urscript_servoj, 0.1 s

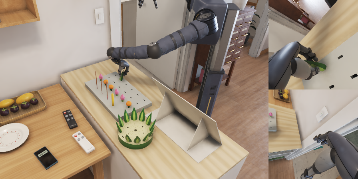R joints 145 56 -112 136 92 -78 78, 402 -181 455, 0 0 -100, 100 0 0, 96, tips 15 -12 123, 21 106 124, 4 106 125, -13 107 122, -28 104 102. L joints 68 24 -89 54 111 -77 -122, 564 137 73, 19 -7 -98, 77 63 10, 13, tips 15 -33 125, 24 -62 126, 6 -61 126, -10 -40 66, -21 -39 59. Torso joints 821. Base. Camera 412 1485 959, 4 -80 -60, -100 -6 2
servoj([2.5264, 0.9757, -1.9558, 2.3684, 1.6022, -1.3607, 1.3564]) # right
rq_move(0) # right
set_thumb([0.015, -0.012, 0.123]) # right
set_index([0.021, 0.106, 0.124]) # right
set_middle([0.004, 0.106, 0.125]) # right
set_ring([-0.013, 0.107, 0.122]) # right
set_little([-0.028, 0.104, 0.102]) # right
servoj([1.1869, 0.4249, -1.5462, 0.9480, 1.9395, -1.3478, -2.1308]) # left
rq_move(220) # left
set_thumb([0.015, -0.033, 0.125]) # left
set_index([0.024, -0.062, 0.126]) # left
set_middle([0.006, -0.061, 0.126]) # left
set_ring([-0.010, -0.040, 0.066]) # left
set_little([-0.021, -0.039, 0.059]) # left
set_torso([0.821])
set_base([0.000, 0.000, 0.0000])

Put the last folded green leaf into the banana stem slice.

servoj([1.1875, 0.4255, -1.5465, 0.9491, 1.9391, -1.3474, -2.1301]) # left
rq_move(236) # left
set_thumb([0.015, -0.038, 0.125]) # left
set_index([0.024, -0.056, 0.126]) # left
set_middle([0.006, -0.056, 0.126]) # left
set_ring([-0.009, -0.040, 0.066]) # left
set_base([0.000, 0.000, -0.0003])
